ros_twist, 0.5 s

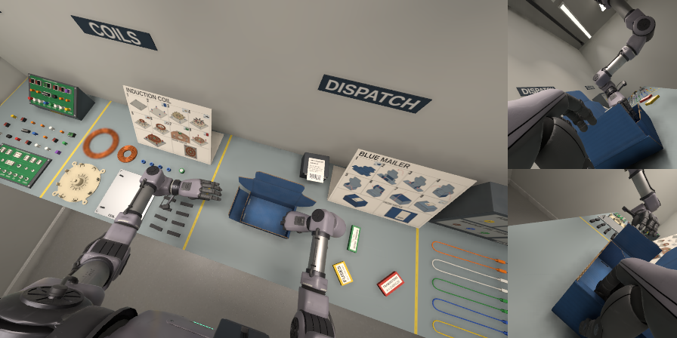R 323 -110 900, -3 8 -100, -9 99 9, 3, tips 15 34 124, 21 53 125, 5 52 125, -11 50 121, -29 52 109. L 342 237 971, 13 -71 -69, -13 68 -72, 72, tips 15 -2 124, 24 -90 125, 5 -90 125, -15 -91 122, -36 -86 110. Base. Camera 214 16 1788, 35 10 -93, 28 -96 0

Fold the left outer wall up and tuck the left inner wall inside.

right_twist: {linear: {x: 0.000, y: 0.000, z: 0.000}, angular: {x: 0.00, y: 0.00, z: 0.00}}
right_gripper: {position: 0.000}
right_thumb: {thumb_x: -0.001, thumb_y: 0.002, thumb_z: -0.001}
right_index: {index_x: 0.000, index_y: 0.000, index_z: 0.000}
right_middle: {middle_x: 0.000, middle_y: 0.000, middle_z: 0.000}
right_ring: {ring_x: 0.000, ring_y: 0.001, ring_z: 0.002}
right_little: {little_x: 0.000, little_y: 0.000, little_z: 0.000}
left_twist: {linear: {x: -0.002, y: -0.051, z: -0.028}, angular: {x: 0.00, y: 0.00, z: 0.00}}
left_gripper: {position: 0.067}
left_thumb: {thumb_x: 0.000, thumb_y: 0.000, thumb_z: 0.000}
left_index: {index_x: -0.001, index_y: 0.003, index_z: 0.000}
left_middle: {middle_x: 0.000, middle_y: 0.005, middle_z: 0.000}
left_ring: {ring_x: 0.000, ring_y: 0.000, ring_z: 0.000}
left_little: {little_x: 0.000, little_y: 0.000, little_z: 0.000}
cmd_vel: {linear: {x: 0.000, y: 0.000}, angular: {z: 0.000}}
